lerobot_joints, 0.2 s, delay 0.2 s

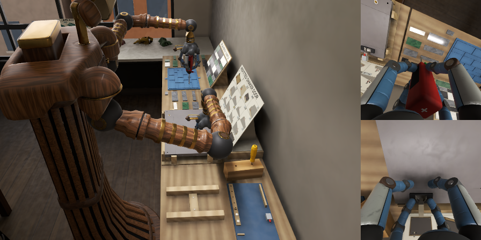R joints 18 71 -94 101 70 -90 49, 586 76 94, 1 -1 -100, 82 57 1, 60, tips 0 -39 179, 39 0 179, -2 41 181, -40 3 181. L joints 79 101 -97 91 100 -83 -24, 619 641 289, 0 1 -100, -83 56 1, 35, tips 0 30 176, 26 -1 176, -1 -24 176, -29 1 176. Torso joints 401. Base. Camera 181 -1121 1097, 17 80 -57, 98 -21 -1
{"right_j1.pos": 17.9, "right_j2.pos": 71.4, "right_j3.pos": -93.9, "right_j4.pos": 101.1, "right_j5.pos": 70.1, "right_j6.pos": -90.1, "right_j7.pos": 49.2, "right_grip.pos": 31, "right_thumb_x.pos": 0.0, "right_thumb_y.pos": -38.6, "right_thumb_z.pos": 178.9, "right_index_x.pos": 38.7, "right_index_y.pos": -0.1, "right_index_z.pos": 179.1, "right_middle_x.pos": -2.0, "right_middle_y.pos": 41.3, "right_middle_z.pos": 180.8, "right_ring_x.pos": -39.9, "right_ring_y.pos": 3.2, "right_ring_z.pos": 180.9, "left_j1.pos": 79.1, "left_j2.pos": 101.0, "left_j3.pos": -97.1, "left_j4.pos": 90.5, "left_j5.pos": 100.1, "left_j6.pos": -83.1, "left_j7.pos": -24.1, "left_grip.pos": 18, "left_thumb_x.pos": 0.0, "left_thumb_y.pos": 30.4, "left_thumb_z.pos": 176.2, "left_index_x.pos": 25.9, "left_index_y.pos": -0.6, "left_index_z.pos": 175.8, "left_middle_x.pos": -1.5, "left_middle_y.pos": -24.5, "left_middle_z.pos": 176.0, "left_ring_x.pos": -28.8, "left_ring_y.pos": 0.8, "left_ring_z.pos": 176.2, "t1.pos": 400.8, "forward.pos": 0.0, "left.pos": 0.0, "turn_left.pos": 0.0}

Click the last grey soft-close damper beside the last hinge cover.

{"right_j1.pos": 27.9, "right_j2.pos": 72.4, "right_j3.pos": -94.6, "right_j4.pos": 107.8, "right_j5.pos": 71.9, "right_j6.pos": -90.9, "right_j7.pos": 45.9, "right_grip.pos": 26, "right_thumb_x.pos": 0.0, "right_thumb_y.pos": -36.5, "right_thumb_z.pos": 178.9, "right_index_x.pos": 35.1, "right_index_y.pos": -0.2, "right_index_z.pos": 178.1, "right_middle_x.pos": -0.2, "right_middle_y.pos": 34.7, "right_middle_z.pos": 178.3, "right_ring_x.pos": -33.9, "right_ring_y.pos": 0.5, "right_ring_z.pos": 178.5, "left_j1.pos": 79.4, "left_j2.pos": 101.2, "left_j3.pos": -96.9, "left_j4.pos": 91.0, "left_j5.pos": 100.2, "left_j6.pos": -83.1, "left_j7.pos": -23.9, "left_grip.pos": 11, "left_thumb_x.pos": 0.0, "left_thumb_y.pos": 8.2, "left_thumb_z.pos": 163.7, "left_index_x.pos": -7.3, "left_index_y.pos": -0.5, "left_index_z.pos": 154.3, "left_middle_x.pos": -1.7, "left_middle_y.pos": 5.7, "left_middle_z.pos": 157.7, "left_ring_x.pos": 4.1, "left_ring_y.pos": 0.1, "left_ring_z.pos": 156.2, "t1.pos": 401.0, "forward.pos": 0.2, "left.pos": 0.1, "turn_left.pos": 0.0}
